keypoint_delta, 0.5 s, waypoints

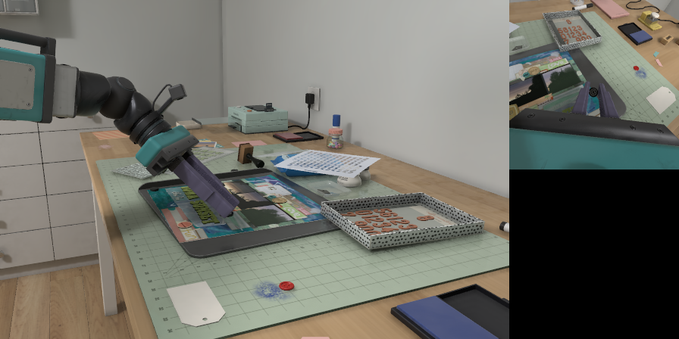R -46 277 758, 72 67 -18, -25 0 -97, 21. Camera 336, 0 27 96, 100 0 0

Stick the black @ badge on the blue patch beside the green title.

R481530507503502512499502492
